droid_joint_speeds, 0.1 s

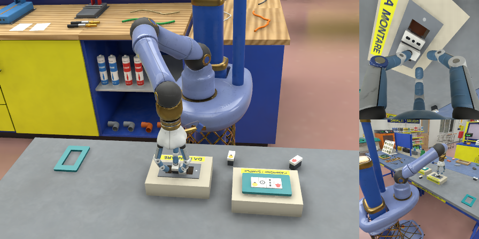R joints 31 53 61 83 -47 72 28, 588 46 93, 0 0 -100, 99 13 0, 35, tips 0 -26 147, 22 13 147, -22 13 146. Torso joints 532. Base. Camera 1475 352 847, -81 -25 -53, -27 96 -6

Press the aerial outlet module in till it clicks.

[-0.04, 0.06, -0.07, 0.04, -0.04, -0.11, 0.04, 0.75, 0.000, 0.000, 0.000, 0.000, 0.000, 0.000, 0.000, 0.000, 0.000, 0.000, 0.000, 0.000, 0.00]
